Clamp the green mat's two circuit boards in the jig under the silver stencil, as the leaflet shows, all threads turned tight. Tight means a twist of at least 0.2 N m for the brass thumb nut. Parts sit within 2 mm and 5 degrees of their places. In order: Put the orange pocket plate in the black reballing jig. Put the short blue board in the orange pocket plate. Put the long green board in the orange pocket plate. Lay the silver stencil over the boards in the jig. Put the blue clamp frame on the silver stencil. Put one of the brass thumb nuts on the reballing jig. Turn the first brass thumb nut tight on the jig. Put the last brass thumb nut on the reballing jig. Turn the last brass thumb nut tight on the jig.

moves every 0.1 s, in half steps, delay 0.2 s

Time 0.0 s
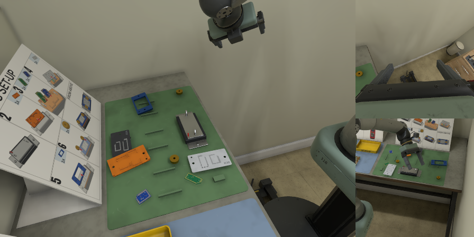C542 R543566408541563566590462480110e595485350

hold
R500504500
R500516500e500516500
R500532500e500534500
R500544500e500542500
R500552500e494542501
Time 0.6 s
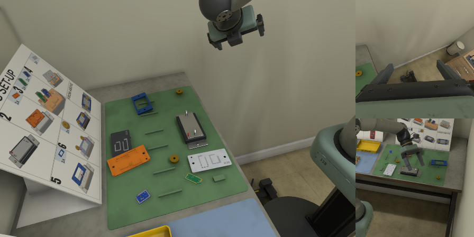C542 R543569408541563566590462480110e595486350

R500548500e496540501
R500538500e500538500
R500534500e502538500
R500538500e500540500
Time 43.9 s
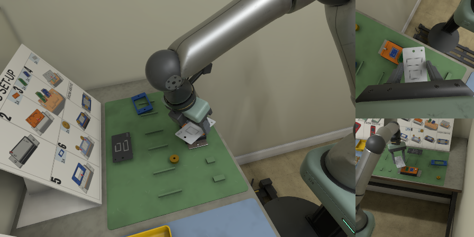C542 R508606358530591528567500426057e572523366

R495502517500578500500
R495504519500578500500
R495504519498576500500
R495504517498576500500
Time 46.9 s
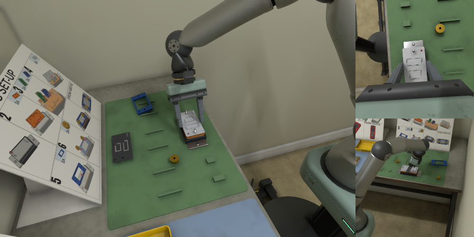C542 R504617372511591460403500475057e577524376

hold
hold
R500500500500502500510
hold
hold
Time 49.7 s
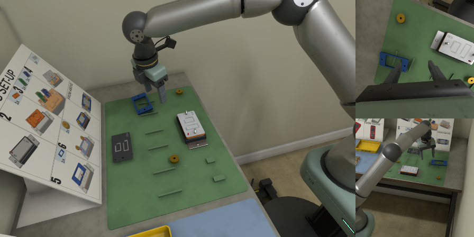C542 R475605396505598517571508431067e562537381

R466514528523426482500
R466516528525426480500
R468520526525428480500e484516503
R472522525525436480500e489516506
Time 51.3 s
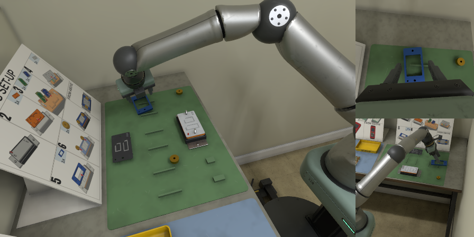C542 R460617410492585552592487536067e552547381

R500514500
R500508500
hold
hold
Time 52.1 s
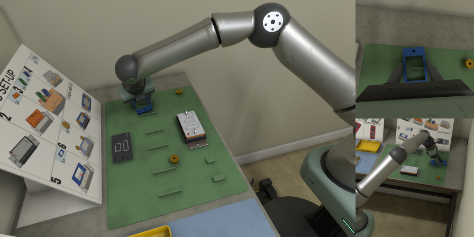C542 R459622412492585552592487536057e551549382

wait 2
R500496500
R500488500
R500472500
R504456497
R518440485498502502500
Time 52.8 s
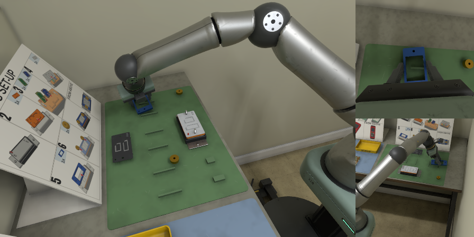C542 R459621412492585552592487536057e551549382

R536432472e541450493
R555442456499504504500e555438491
R571462441497506505500
R580478434497506505500
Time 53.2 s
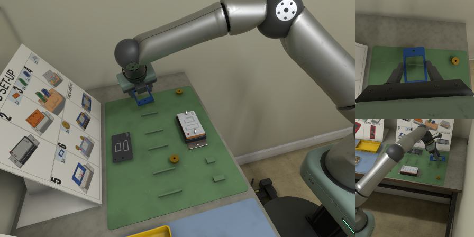C542 R463609408491585552593488535057e557542380

R584490431497508507500
R584502431497508507500
R584510431497506505500
R580518434497506505500e555462464
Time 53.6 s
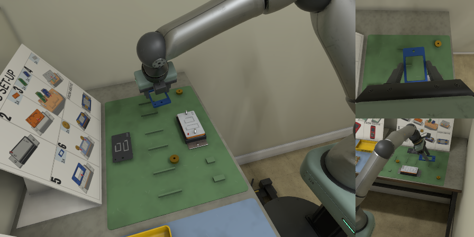C542 R480603394489585551595494531057e572526374

R573522441497506505500
R557526454499506504500
R537524467
R518518485498502500500
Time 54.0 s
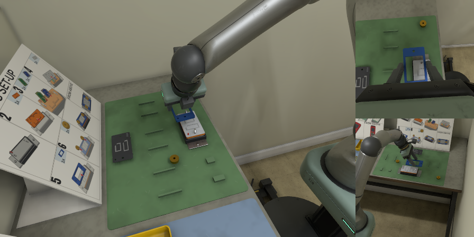C542 R497607380487586550596499527057e585517366

R505512495
hold
hold
hold
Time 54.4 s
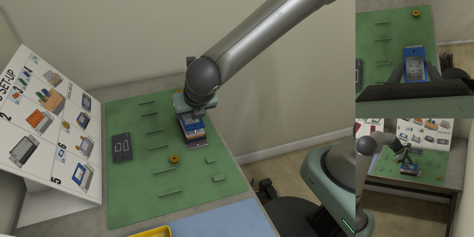C542 R503611376487586550597500525057e587515363

R500500500
R500502500
R502504502502500500500
R502506502
R500506500
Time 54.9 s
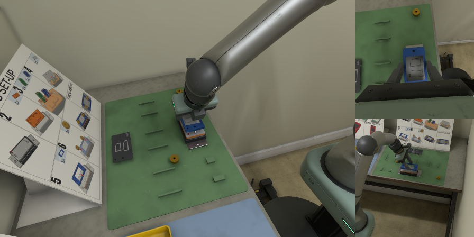C542 R503611376487586550597500525057e587515363

R500508498
R500512498
R500516500
R500514500
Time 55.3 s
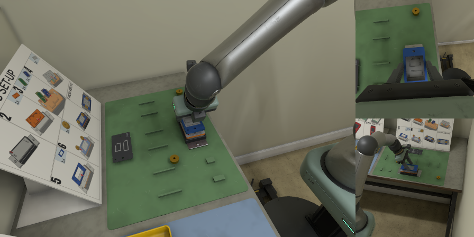C542 R503613376487585550597500525057e586516363

R500510500
R500508500
R500504500
R500502500
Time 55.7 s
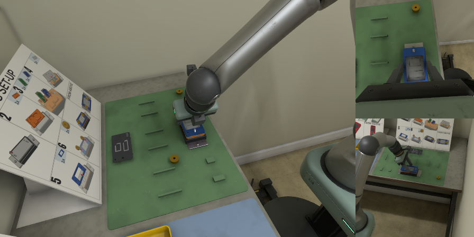C542 R503616376487586550597500525057e584517364

hold
hold
R500502500500500498510
hold
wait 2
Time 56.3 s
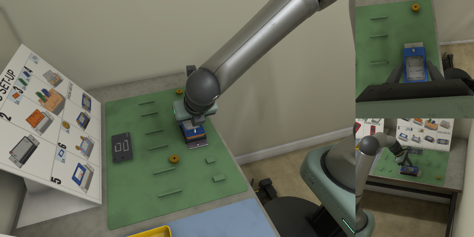C542 R503616376488586550597499525067e584517364

R500498500
R500496500
hold
hold
hold
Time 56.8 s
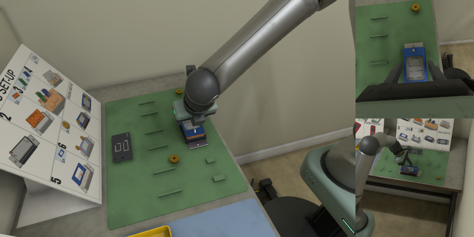C542 R503616376488586550597499525067e584517364

R500492502
R499482506498502500494
R496472523492514499500
R492466546486528498490
R489468569479542497500e489516544
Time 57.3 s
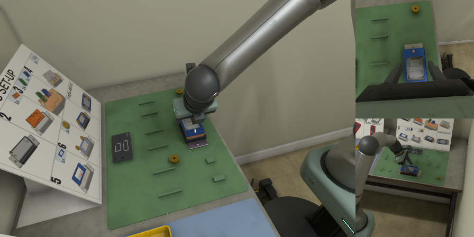C542 R503614376488586550597499524061e585516364

R488476583473554498489e482528560
R486488594470558503500
R484496596469558507496
R486506596471560511500
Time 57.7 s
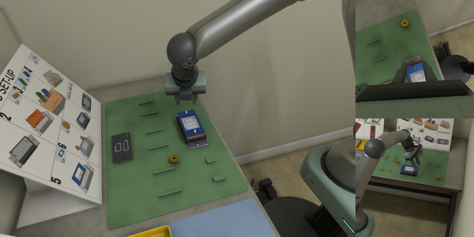C542 R500607390503593537600500493040e583520373

R486514596474560513500
R486524586476554514500
R488534573480544516500
R492530548488530510500e501528540
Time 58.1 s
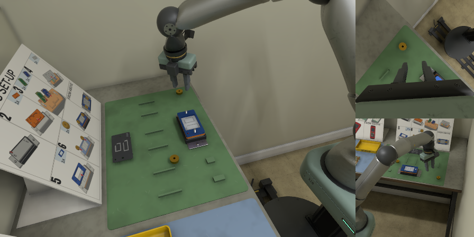C542 R497608411507599512586500449036e579528387

R496520527495518507500
R498510511
hold
R500500500500500500500
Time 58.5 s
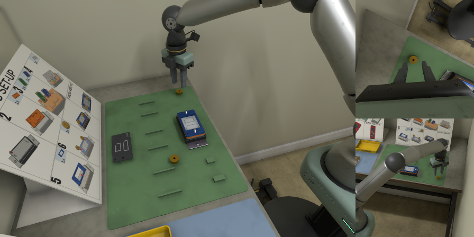C542 R495614423500600500571500429036e579535395

hold
R500502500
R498510500
R498520500
R498530500
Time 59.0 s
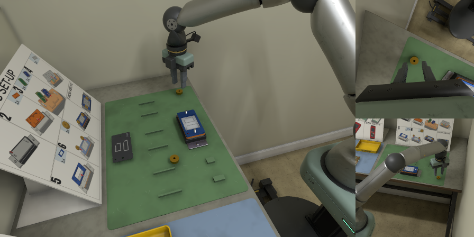C542 R495615424500600500570500429036e579535396

R498536498
R498532498
R500522500
R502512500
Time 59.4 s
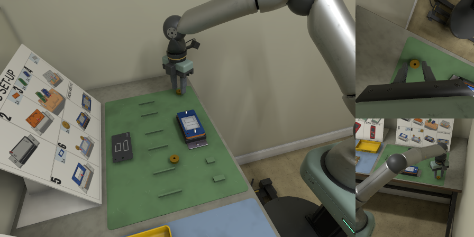C542 R495622423500600500570500429036e577537397

R500506500
hold
hold
R500500500500500500481
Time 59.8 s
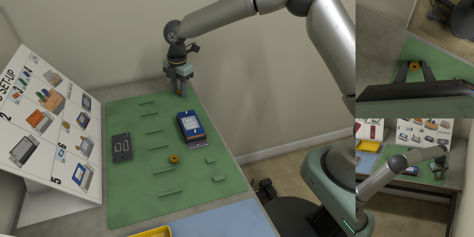C542 R495624423500600500570500429036e577537397

hold
hold
hold
hold
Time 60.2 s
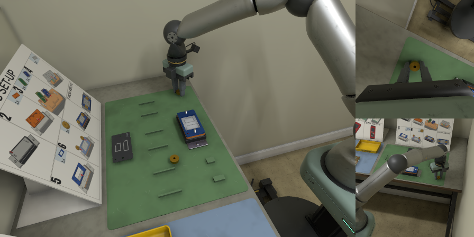C542 R495624423500600500570500429025e577537397

hold
R500496500
R500486500500498500500
R502468498500494500500
R503450491500486500500
R504436473500460500500
R505432457500432500500e525478490
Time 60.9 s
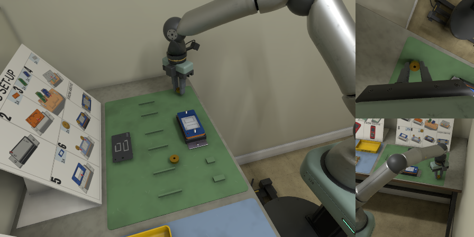C542 R495621423500600500572500430025e577536397

R507452448500414498500
R508474442500404498500
R508488438500402500500
R510494439498400500500
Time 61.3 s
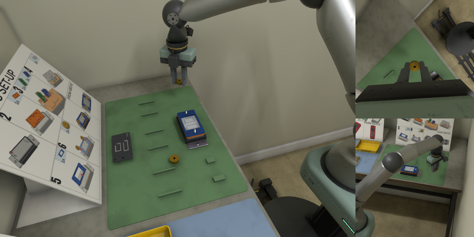C542 R496608415500600501596500471025e582532394

R508500440498400500500e516502511
R508506440500400500500e513506516
R508508440500402500500e509506515
R508512442500404500500e505508515
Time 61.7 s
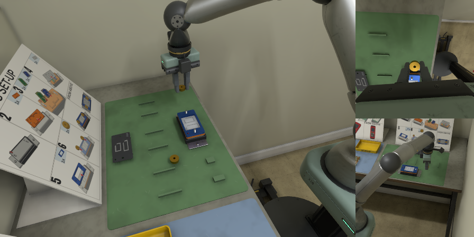C542 R498606401500600500589500546025e586530394

R507518446500412500500e501514518
R507520456500428500500
R504518473498456498500
R502514489498482498500
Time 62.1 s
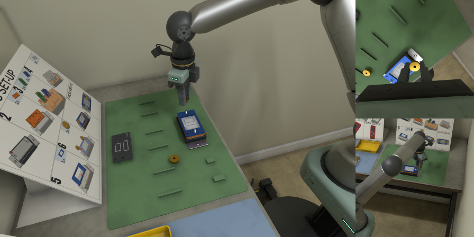C542 R500609388500600500535500594025e588532398

hold
hold
hold
hold
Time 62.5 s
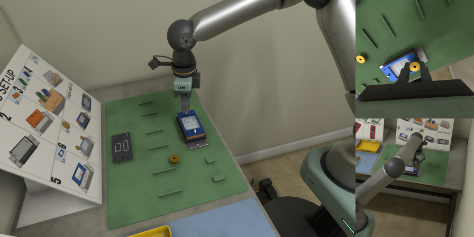C542 R500612384500600500515500599025e587534400

R500502500
R502502500
R504502499
R502504500
R500506502
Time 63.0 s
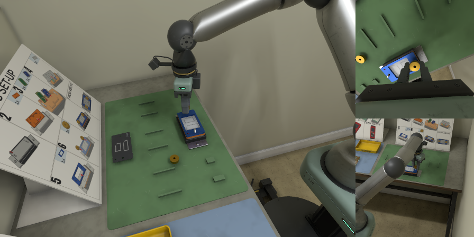C542 R501612384500600500515500599025e587534400

R500508502
R500508500
R500506500
R500504500
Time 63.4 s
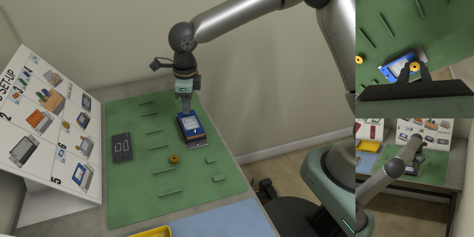C542 R501614385500600499515500599025e587534400

hold
hold
R500500500500550500490
R500500500502600500500
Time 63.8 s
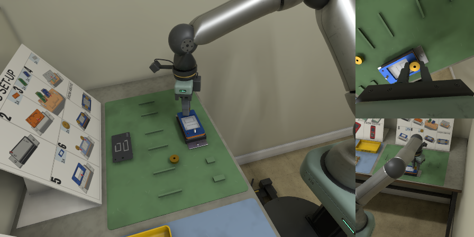C542 R501615385500600499515501599025e587534400

R500500500502614500500
R500500500502614500500e495472458
R500500500502614500500
R498500500500616500500
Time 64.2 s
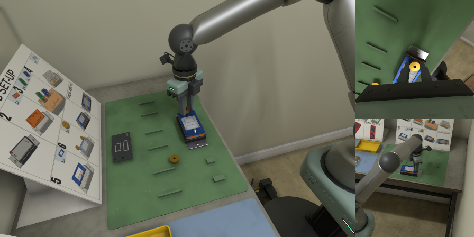C542 R501615384500600500576500565024e587529393

R498500500500616500500
R500500500502616500500
R500500500502614500500e493488469
R500500502500614500500
